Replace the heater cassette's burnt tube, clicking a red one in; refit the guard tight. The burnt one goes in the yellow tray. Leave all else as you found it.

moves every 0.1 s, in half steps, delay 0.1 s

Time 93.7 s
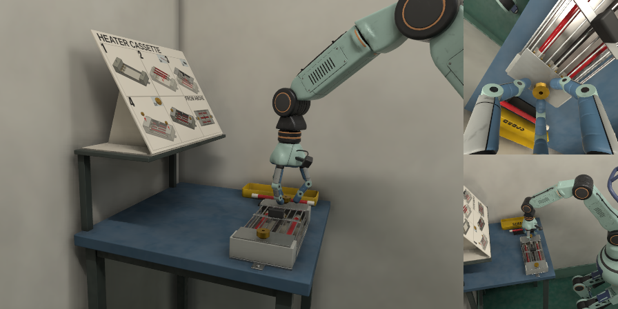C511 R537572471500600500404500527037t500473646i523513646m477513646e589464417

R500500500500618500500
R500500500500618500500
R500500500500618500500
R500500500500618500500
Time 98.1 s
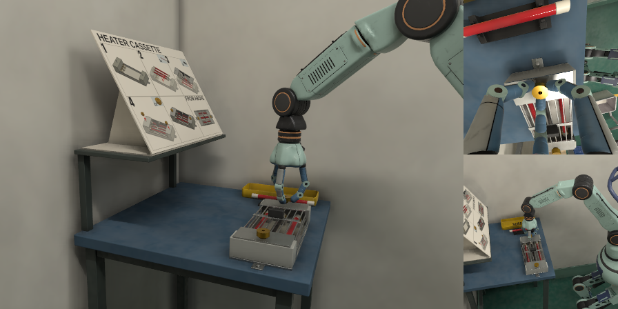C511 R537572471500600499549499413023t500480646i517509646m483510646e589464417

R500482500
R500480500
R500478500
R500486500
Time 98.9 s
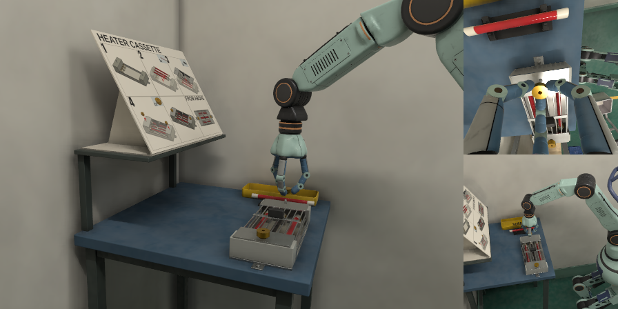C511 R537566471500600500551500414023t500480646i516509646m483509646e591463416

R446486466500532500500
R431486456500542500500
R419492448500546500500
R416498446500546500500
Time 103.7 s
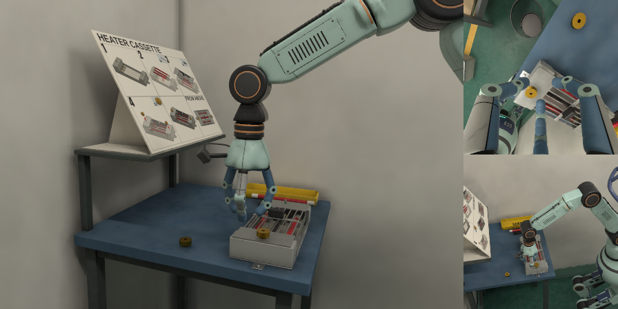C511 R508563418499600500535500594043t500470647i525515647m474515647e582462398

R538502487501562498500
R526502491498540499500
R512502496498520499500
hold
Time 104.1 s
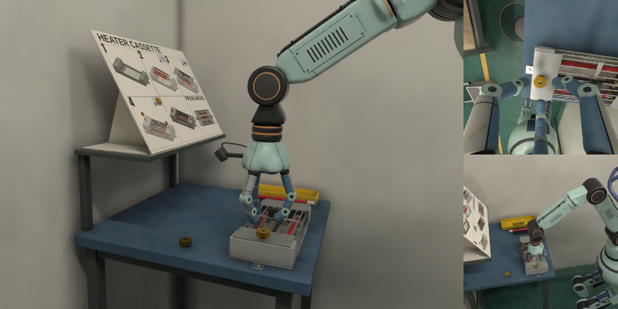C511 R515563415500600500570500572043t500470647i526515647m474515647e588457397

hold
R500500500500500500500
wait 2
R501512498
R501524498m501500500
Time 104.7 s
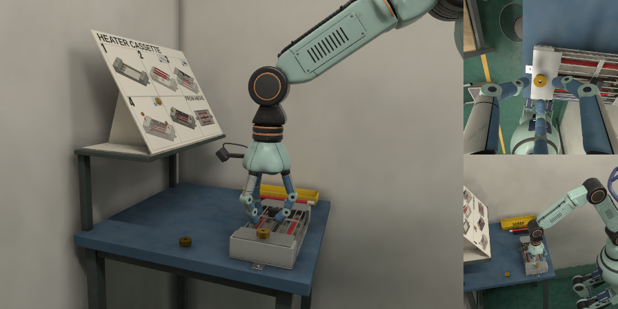C511 R515564415500600500570500571043t500470647i526515647m474515647e589457397

R499530497502500501500
R498530499
R501526498
R502522501
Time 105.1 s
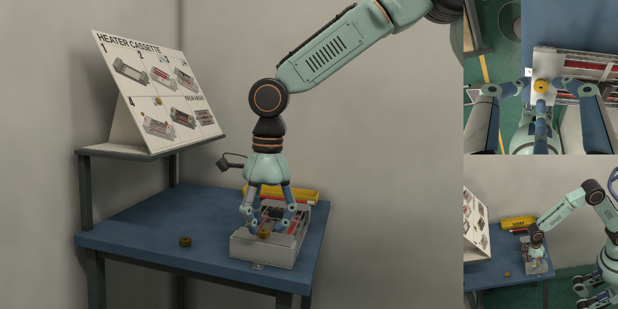C511 R515569415500600500570500571043t500470647i526515647m475515647e586459397

R500512500
hold
hold
hold
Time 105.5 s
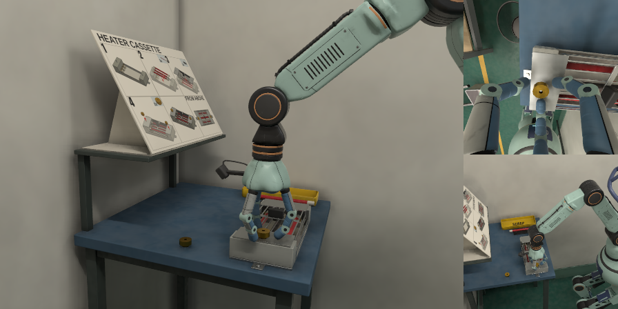C511 R516572415500600500570500571043t500470647i526515647m475515647e585460397

Rt500512500i490494500m510494500
hold
Rt500506500i495497500m505497500
Rt500506498i493496497m508495497
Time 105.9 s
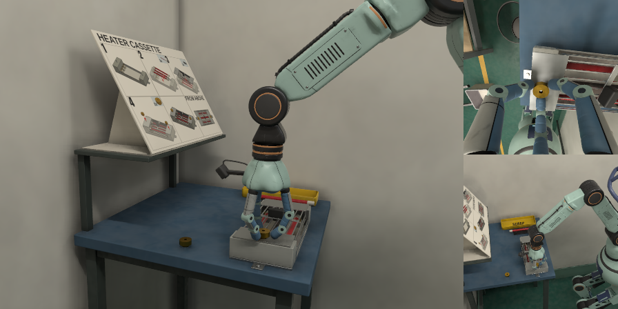C511 R516572415500600500570500571025t500480647i518511647m482511647e585460397

Rt500511495i486492493m515491492
Rt500517492i479488488m522487487
R500500500500474500500
R500500500500430500500
R500498500501400498500i482488489
R500498500501390498500
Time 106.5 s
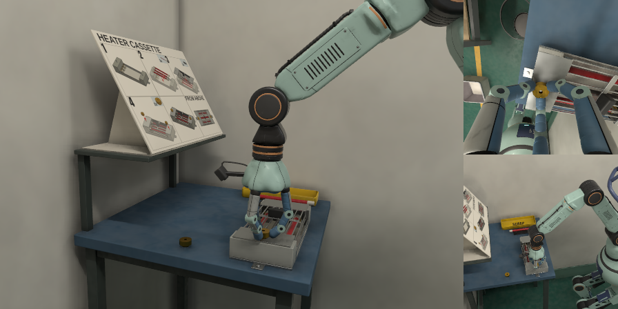C511 R516573415499600500551500586021t500482646i515510646m484509646e585460397

R500500500498390499500
R500498500498388499500
R500498500500388500500
R500500500500390500500
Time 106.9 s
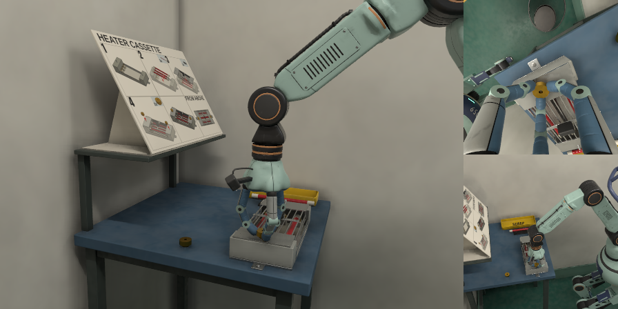C511 R516572415500600500471500596021t500482646i516510646m484509646e585460397

R500500500500388500500i483487489
R500498500500388500500
R500498500500388500500
R500500500500386500500
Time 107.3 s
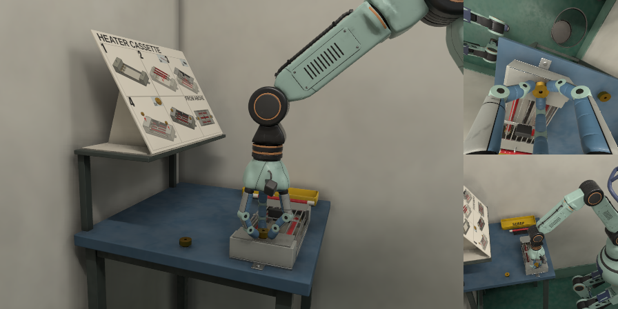C511 R516572415500600500410500543021t500482646i516510646m484509646e585460397

R500500500501386498500
R500500500501388498500
R500500500500390500500
R500500500500388500500
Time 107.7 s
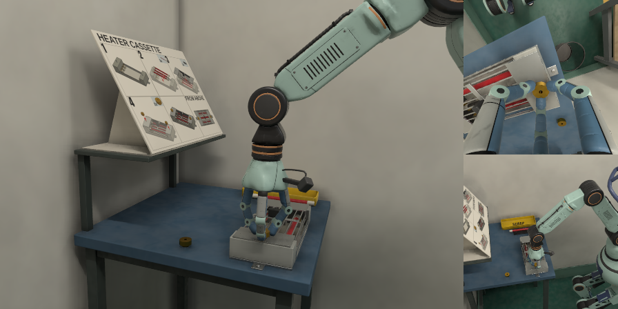C511 R515572415500600501408500461021t500482646i516510646m484509646e585460397

R500500500500388500500
R500500500501388498500
R500500500501388498500
R500500500500388500500
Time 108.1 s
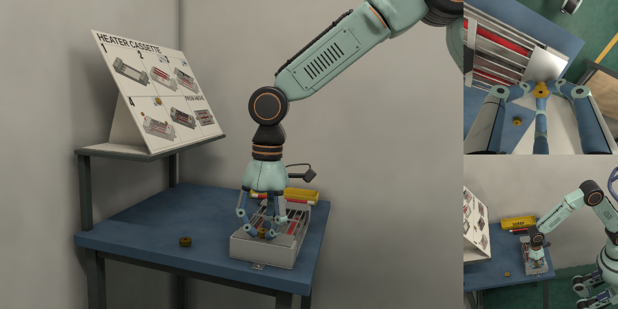C511 R515572415500600500467500406021t500482646i516510646m484509646e585460397

R500500500500388500500
R500500500500388500500
R500500500500388500500
R500500500500388500500i483487489m519488488
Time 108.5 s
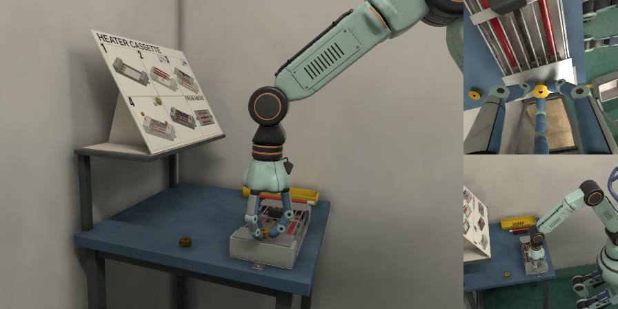C511 R516572415500600500548500412021t500482646i516510646m485509646e585460397

R500500500500414500500
R500500500500458500500
hold
hold
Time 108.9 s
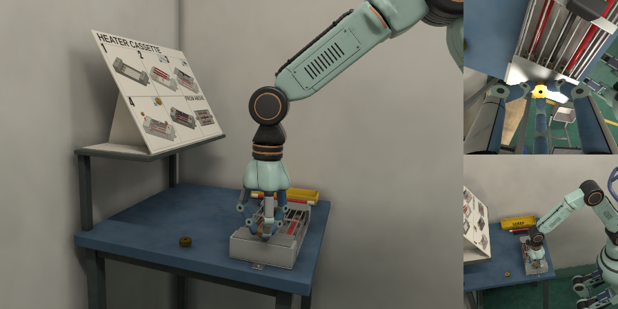C511 R516572415500600500589500455020t500482646i516510646m485509646e585460397

R500500500500504500500t500512494i487490493m514491492
R500500500500514500500t500504498i496496498m505497498
R500500500500554500500t500499500i501501500m499500500
R499500502500596500500t500497500i502502500m497501500
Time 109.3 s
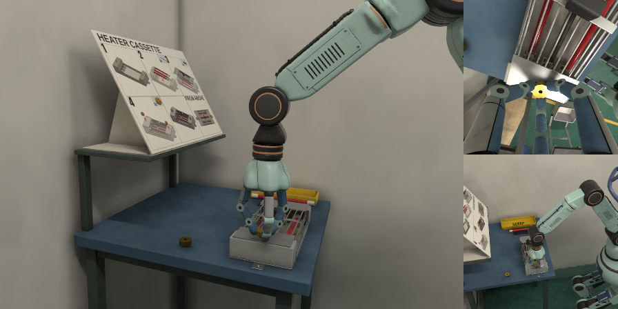C511 R516572415499600500588501452021t500481646i517509646m485510646e585459397

R499500502500614500500t500495500i503503500m495502500
R500500500500616500500t500493500i506504500m493503500
R500500500500620500500t500495500i504503500
R500500500500618500500m497501500
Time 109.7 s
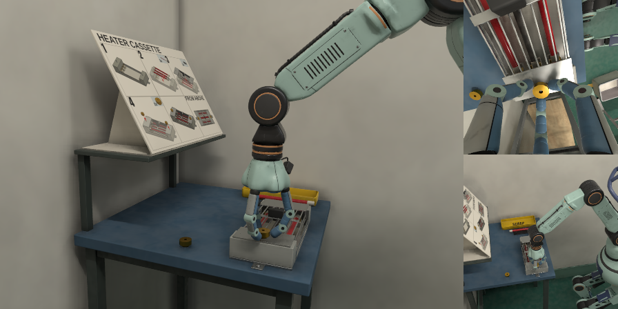C511 R516572415500600500528501404031t500476646i520512646m480512646e585460397

R500500500500620500500
R500498500500620500500
R500498500499618502500
R500500500499616502500
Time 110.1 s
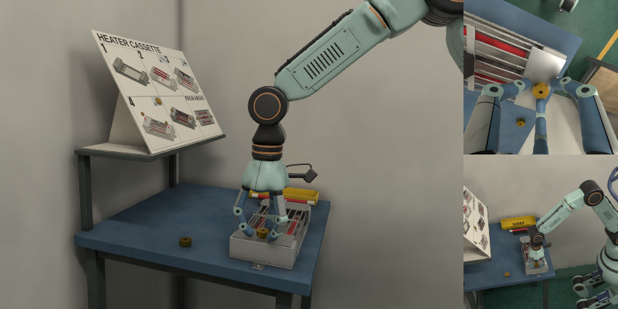C511 R516572415500600501442501418037t500473646i522514646m477513647e585460397

R500500500500618500500
R500500500500620500500
R500500500500618500500
R500500500500618500500
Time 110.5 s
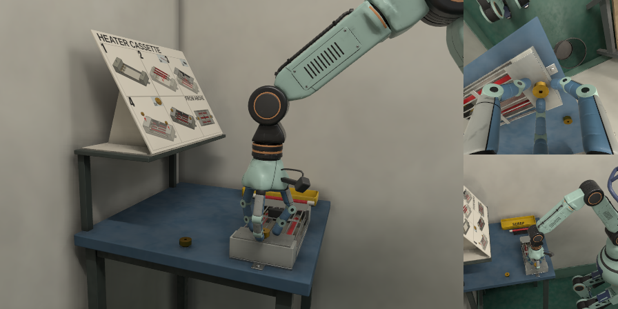C511 R516572415500600500400500493037t500473646i522514646m477513647e585460397

R500500500500618500500
R500500500500620500500
R500500500502620501500
R500500500502616501500
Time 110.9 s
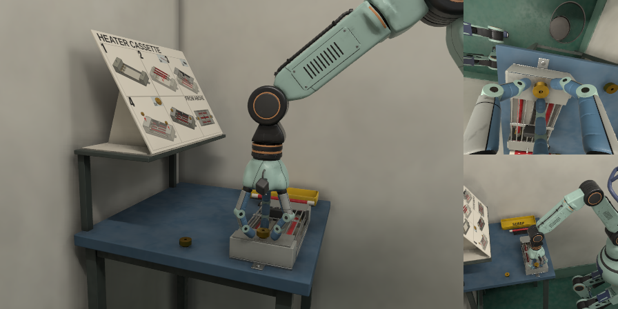C511 R516572415500600500432500573037t500473646i522514646m477513647e585460397

R500500500499616502500
R500500500499620502500
R500500500500618500500
R500500500500618500500
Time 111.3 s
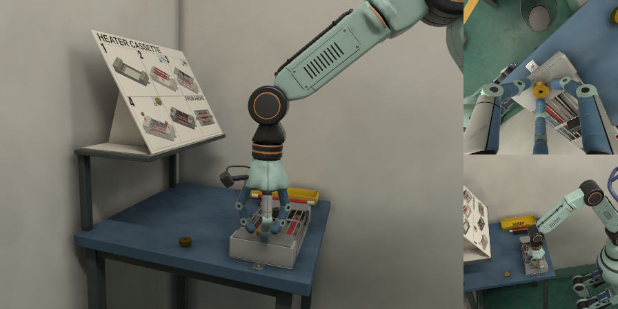C511 R516572415500600500513500599037t500473646i522514646m477513647e585460397

R500500500502618501500
R502500501502618501500t500505500i497498500m504498500
R500500500500618500500
R500500500500610500500i497498500m504498500
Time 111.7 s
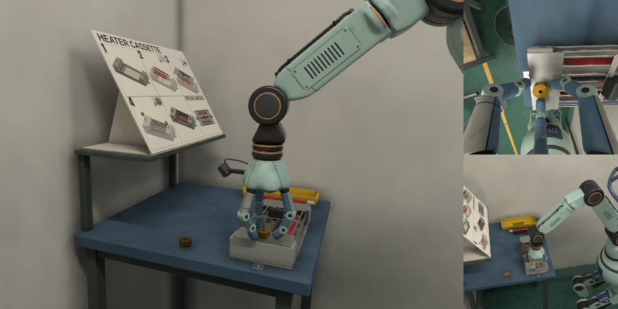C511 R516572415500600501585500552036t500474646i522513646m477513647e585460397

R500500500500574500500t500504500i497498500m504498500
R500500500500524500500i497498500
R500500500500458500500t500502499i498498499m503498499
R500500500500406500500t500505498i494496498m507496497
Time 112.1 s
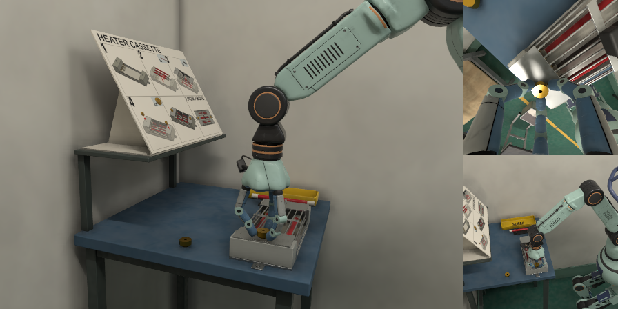C511 R516572415500600500600500502026t500479647i518511646m482511647e585460397

R500500500500384500500t500509496i490494495m511494494
R500500500500382500500t500510496i488493494m512493494
R500500500500380500500m512494494
R500500500500380500500i490493495
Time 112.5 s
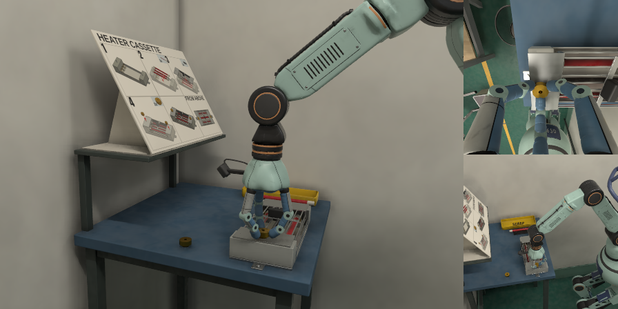C511 R516572415500600500570500572022t500481646i516510645m483509646e585460397

R500500500500380500500
R502500501500380500500
R502500501501380498500
R500500500501380498500
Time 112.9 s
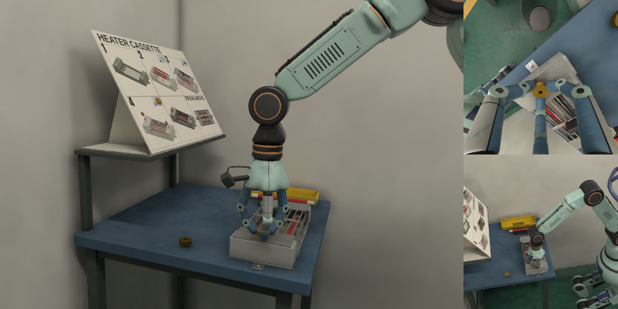C511 R515572415499600500488500599022t500481646i516509645m484509646e585460397

R500500500498378499500
R502500501498380499500
R502500501500380500500
R500500500500382500500
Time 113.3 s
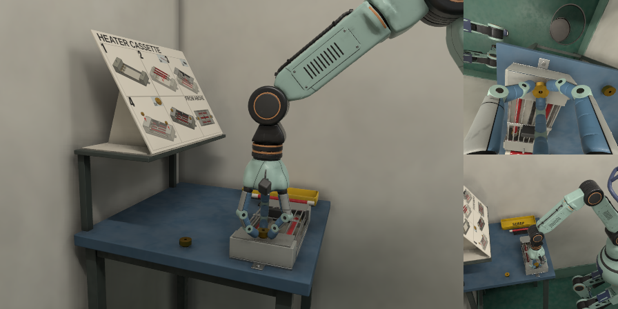C511 R516572415500600500415500552022t500481646i517509645m484509646e585460397

R500500500501380498500
R500500500501380498500
R500500500500380500500
R500500500500380500500
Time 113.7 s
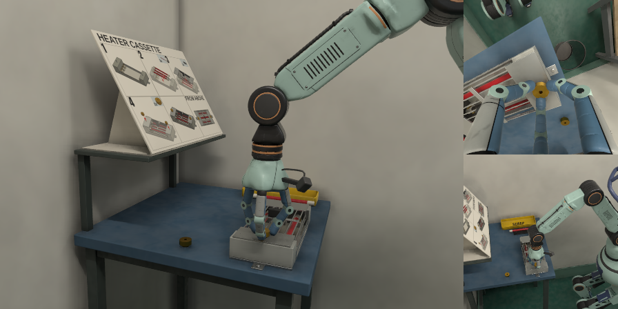C511 R516572415500600500406500466022t500481646i517509645m484509646e585460397

R500500500500380500500
R500500500500382500500
R499500502500380500500
R500500500500378500500
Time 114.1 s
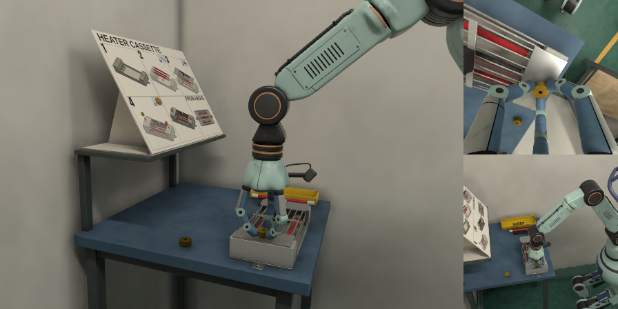C511 R516572415500600500467500406022t500481646i516509645m484509646e585460397

R500500500501380498500t500509496i489495495m510493495
R500500500501380498500
R500500500500380500500
R500500500500388500500
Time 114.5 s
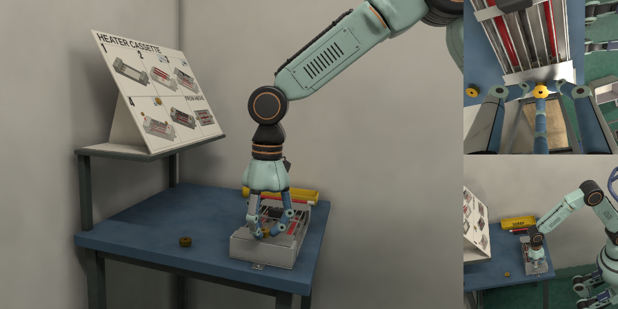C511 R516572415500600500554500416022t500481646i516510645m483509646e585460397

R500500500500432500500
R500500500500474500500
Rt500507497i493495496m510495496
Rt500506497i495496497m508497496
